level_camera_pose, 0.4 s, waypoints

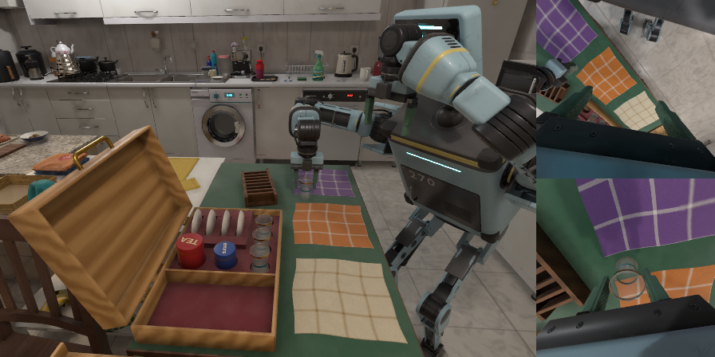R 128 526 953, -1 100 0, 100 1 -7, 55. L 313 249 779, 0 100 0, 55 0 -84, 110. Base. Camera 1386, -1 46 89, 100 1 0
R532632488499600500600501493055 L578562445500600500555500416110 B500500500

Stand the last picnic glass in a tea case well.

R532631488500600499600500493043
